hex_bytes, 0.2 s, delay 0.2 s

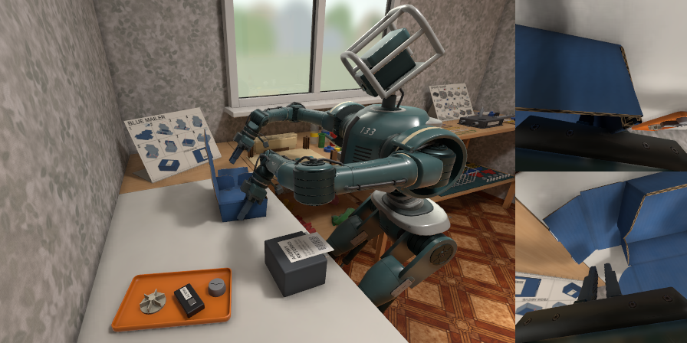R -118 386 1027, -57 81 -14, 23 -1 -97, 14. L -71 474 739, -52 83 -21, 19 -13 -97, 18. Base. Camera 495, -1 40 92, 100 3 0

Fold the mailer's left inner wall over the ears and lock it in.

800800800800800800E007B88107A081B7F7806D72800800800
